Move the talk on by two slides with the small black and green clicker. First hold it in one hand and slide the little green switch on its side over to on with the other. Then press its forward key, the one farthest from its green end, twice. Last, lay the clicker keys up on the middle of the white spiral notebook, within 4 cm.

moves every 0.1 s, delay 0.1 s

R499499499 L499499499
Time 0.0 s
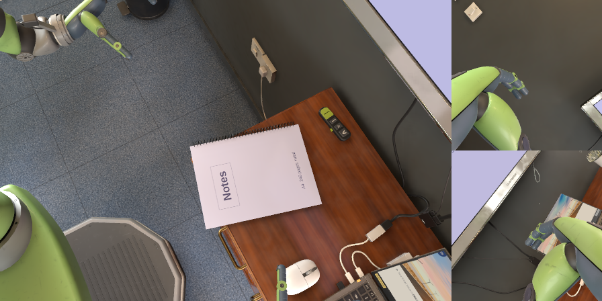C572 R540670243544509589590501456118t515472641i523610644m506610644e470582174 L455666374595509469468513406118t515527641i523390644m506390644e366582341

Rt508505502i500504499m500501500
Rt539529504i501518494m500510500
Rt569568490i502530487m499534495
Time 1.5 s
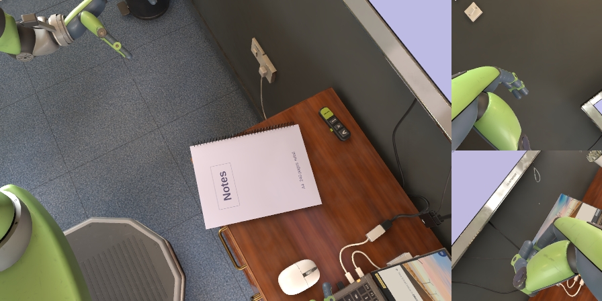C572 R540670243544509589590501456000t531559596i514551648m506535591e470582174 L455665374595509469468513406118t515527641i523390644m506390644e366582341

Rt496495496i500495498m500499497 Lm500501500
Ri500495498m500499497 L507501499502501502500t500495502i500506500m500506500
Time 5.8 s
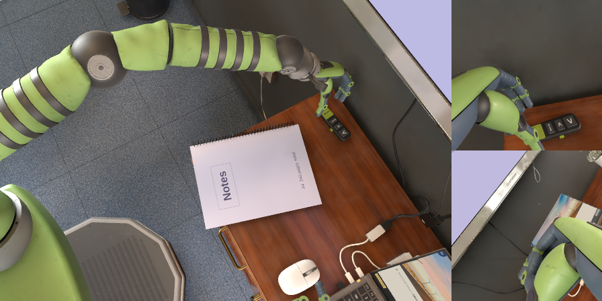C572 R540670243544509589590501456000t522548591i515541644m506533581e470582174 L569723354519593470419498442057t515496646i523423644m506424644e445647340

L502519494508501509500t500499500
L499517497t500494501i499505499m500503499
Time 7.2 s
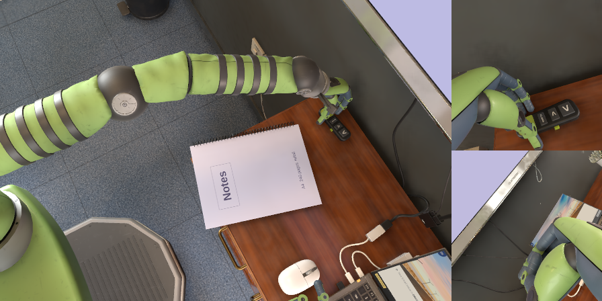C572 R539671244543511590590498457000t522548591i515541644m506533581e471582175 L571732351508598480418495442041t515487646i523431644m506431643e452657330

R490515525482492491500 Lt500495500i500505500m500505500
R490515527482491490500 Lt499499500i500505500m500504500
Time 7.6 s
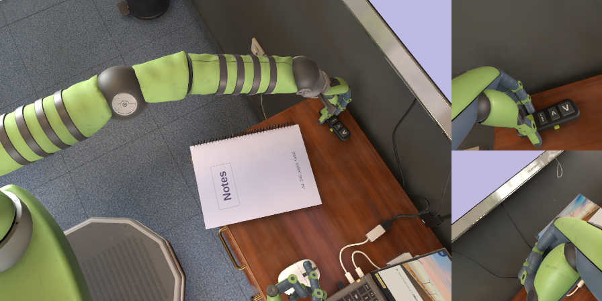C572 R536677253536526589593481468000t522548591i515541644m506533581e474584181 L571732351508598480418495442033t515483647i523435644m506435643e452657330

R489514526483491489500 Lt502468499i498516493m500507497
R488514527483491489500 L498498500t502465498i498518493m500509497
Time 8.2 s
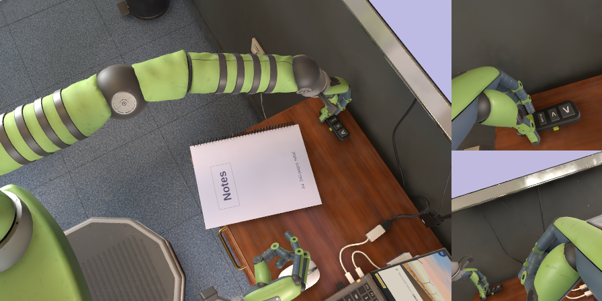C572 R530687267529548583589456494000t522548591i515541644m506533581e477586192 L570731351508598480418494442029t513479647i523436644m506435644e452656331

R488511524486491488500 L476468487495499495500
R488510522488492489500e499505525 L467474481494499495500e470442521
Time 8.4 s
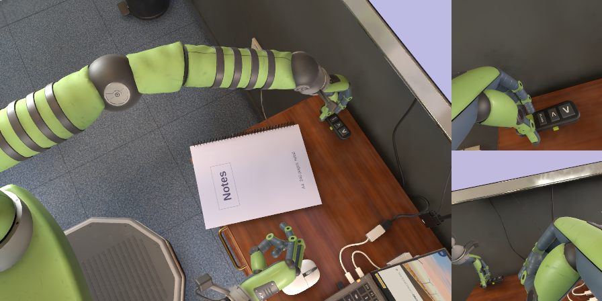C572 R528690273528555579585448506000t522548591i515541644m506533581e477587198 L568724350511597477419495442029t514479647i523436644m506435644e447642335

R489510521488492489500 L460481476493499495500
R488511523487491488500 L453486472492499495500
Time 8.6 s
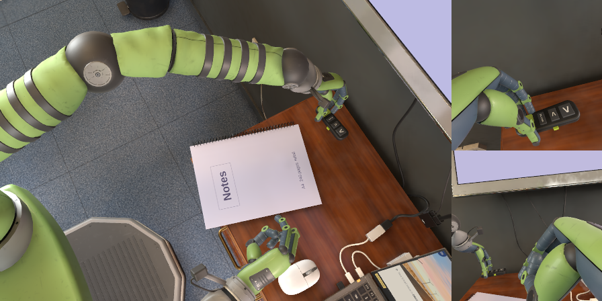C572 R526693277528559576581443514000t522548591i515541644m506533581e476588203 L562720346514595474419496441029t514479647i523436644m506435644e441631338

R487512525487491486500 L448491469491499495500
R486513526487490485500 L445495466491499494500
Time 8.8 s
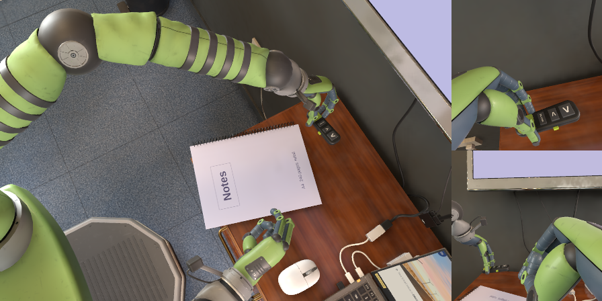C572 R525694280529562573577439521000t522548591i515541644m506533581e476588205 L556718342517594471419496441029t514479647i523436644m506435644e438626339

R486512526487490485500 L444498465491499494500
R486512525487490485500 L444501465491499495500t505468497
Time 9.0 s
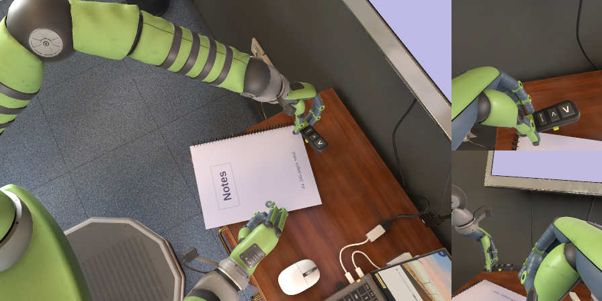C572 R523697284530565570569435531000t522548591i515541644m506533581e476590210 L547717336521592466420496441028t514479647i523436644m506435644e432615337

R486512526488490485500 L445502465491499495500
R486512526488490485500 L445504466491498495500
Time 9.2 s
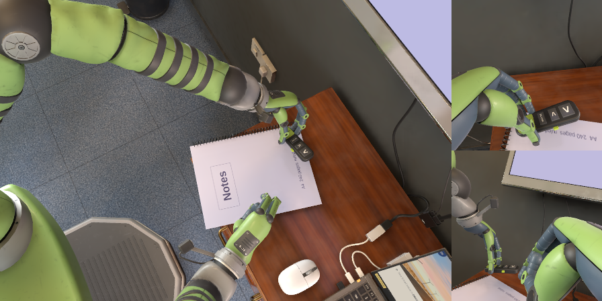C572 R520700289532568566561432541000t522548591i515541644m506533581e475591215 L537717330525589461420496440029t514479647i523436644m506435644e430605329

R487511523489491486500 L449503469492498494500e494476465
R489509519491493488500 L456503474493499495500e494484476
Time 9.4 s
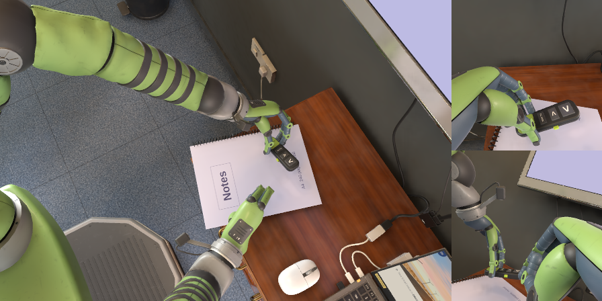C572 R518702293534570563551430550000t522548591i515541644m506533581e474592220 L527717323528585456420496440029t515479647i523436644m506435644e428599321

R492506513494495491500 L468502481495499497500e495490487
L482502489
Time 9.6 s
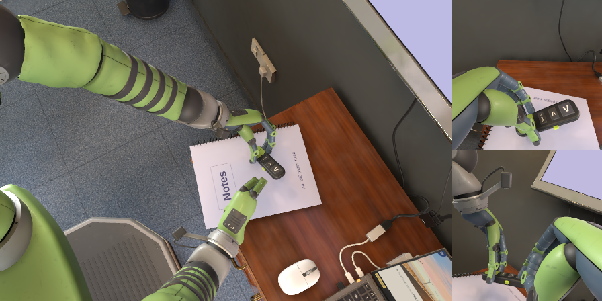C572 R516704298538571560541429558000t522548591i515541644m506533581e472594225 L518718317533581452421496439029t515479647i523436644m506435644e426594314

R498500502 L493500495
hold
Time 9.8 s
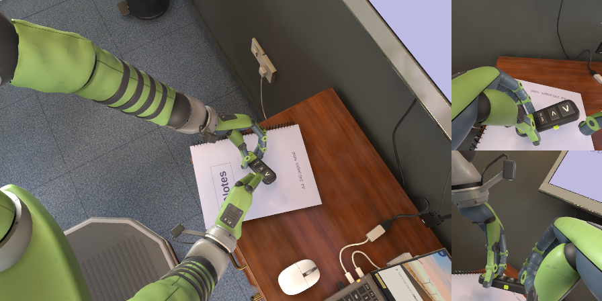C572 R515705299539571559539429559000t522548591i515541644m506533581e471594226 L515718316533581451421495438029t515479647i523436644m506435644e426594314

hold
R499499499
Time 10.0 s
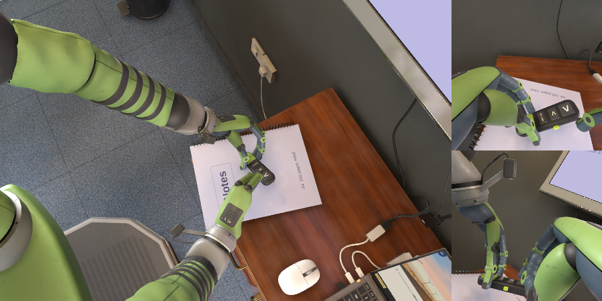C572 R515705299539571559539429559000t522548591i515541644m506533581e471594226 L515718316533581451421495439029t515479647i523436644m506435644e426594314

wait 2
R499498498 L500499499
hold
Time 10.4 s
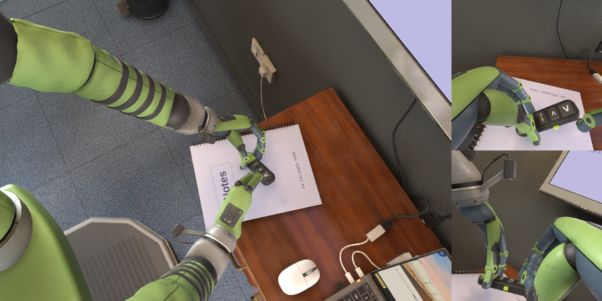C572 R515705299539571559539429559000t522548591i515541644m506533581e471594226 L515718316533581451421495439029t515479647i523436644m506435644e426594314

hold
hold
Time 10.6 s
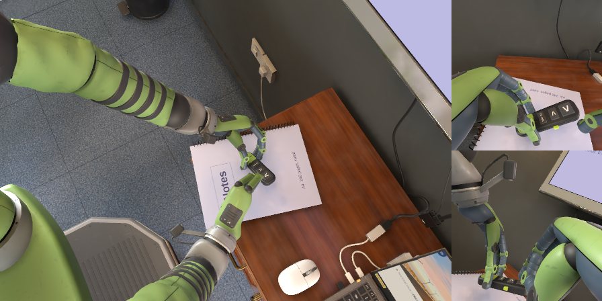C572 R515705299539571559539429559000t522548591i515541644m506533581e471594225 L515718316533581451421495439029t515479647i523436644m506435644e426594314

R494509508 L499499499t505468498i497521492m500512495
R489519515e501517525
R489526520e502523531
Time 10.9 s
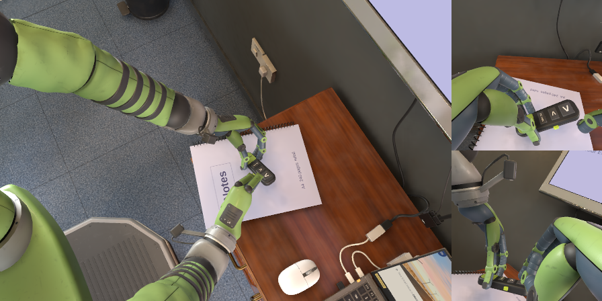C572 R514706300539571559539429559000t522548591i515541644m506533581e472596229 L515718315533581451421495439029t516479647i523436644m506435643e426594314

R493524518e503523527
R499520511e506520519
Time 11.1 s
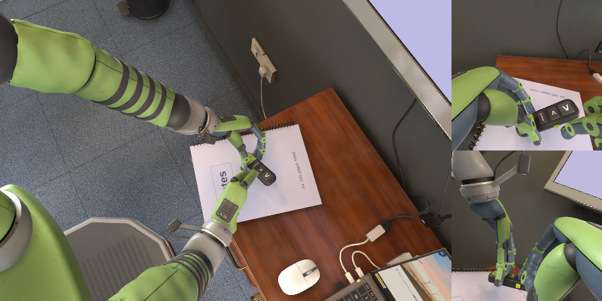C572 R513710303539571559539429559000t522548591i515541644m506533581e472598232 L515718316533581451421495439029t516479647i523436644m506435643e426594314

R502516504e507516512
R505509501e506511506
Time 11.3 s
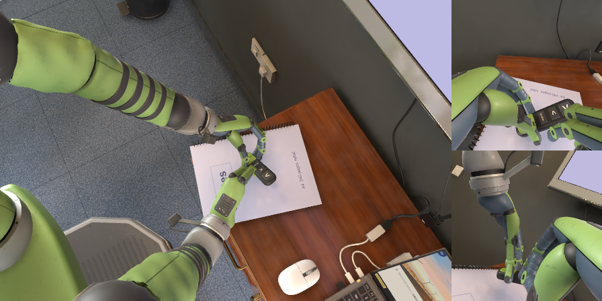C572 R512714306539571559539429559000t522548591i515541644m506533581e472602236 L515718316533581451421495439029t516479647i523436644m506435643e426594314

R506504500e504506502
R507499498
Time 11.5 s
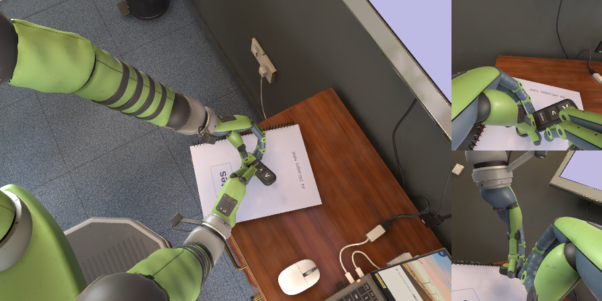C572 R514717306539571559539429559000t522548591i515541644m506533581e474605237 L515718316533581451421495439029t516479647i523436644m506435643e426594314

R506497495
R505495494
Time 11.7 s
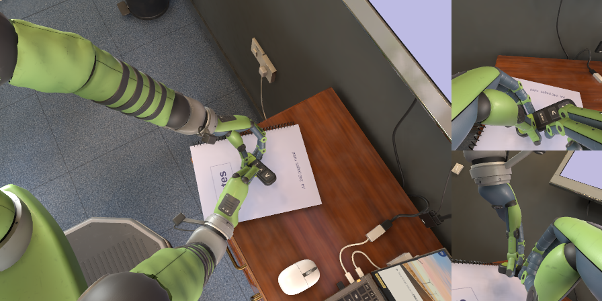C572 R515717306539571559539429559000t522548591i515540643m506533581e474605237 L515718316533581451421495439029t516479647i523436644m506435643e426594314

R504495494
Ri499502501
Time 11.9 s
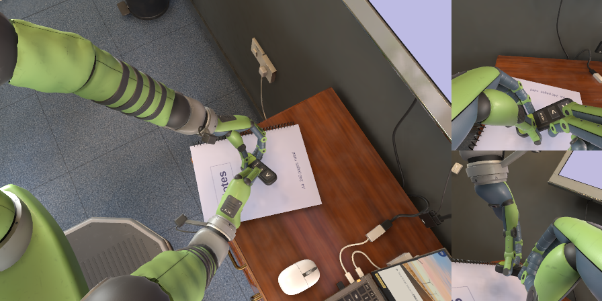C572 R516716305539571559539429559000t522548591i516540643m506533581e474604236 L515718316533581451421495439029t517479647i523436644m506436643e426594314

R500497497
R496496498 Lt501468498
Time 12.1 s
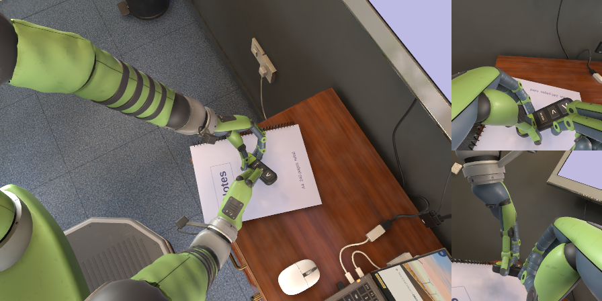C572 R516716304539571559539429559000t522548591i515540643m506533581e475604235 L515718316533581451421495439029t517479647i523436644m506436643e426594314

R494491498i500502501
R497482498
